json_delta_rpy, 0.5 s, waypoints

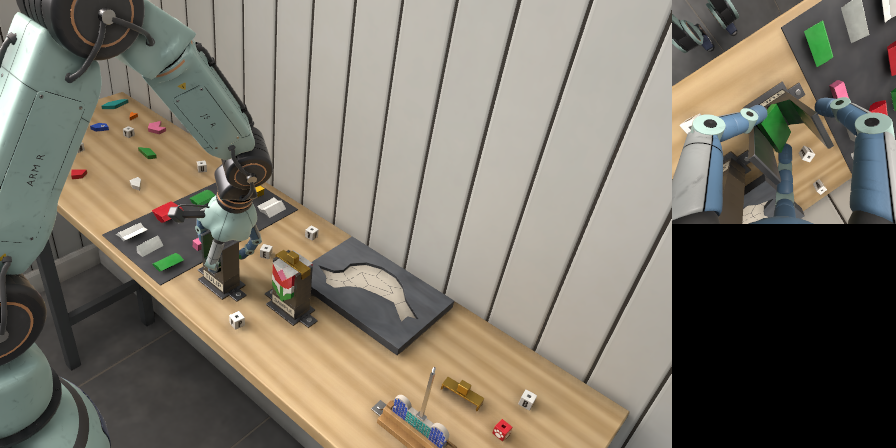R 378 54 72, 0 29 -96, 87 47 14, 61, tips 0 -30 147, 40 23 146, -33 21 149. Base. Camera -158 -640 820, 62 50 -61, 67 -74 8

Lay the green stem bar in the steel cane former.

{"arm": {"position": {"x": -0.3, "y": 0.8, "z": -1.5}, "rotation": {"roll": 0.1, "pitch": 0.1, "yaw": 0.0}, "grip": 0.33, "thumb": {"thumb_x": 0.0, "thumb_y": 0.0, "thumb_z": -3.5}, "index": {"index_x": -0.4, "index_y": -0.4, "index_z": -0.1}, "middle": {"middle_x": 10.5, "middle_y": -16.2, "middle_z": -5.5}}, "base": {"forward": 0.0, "left": -0.1, "turn_left": 0.0}}
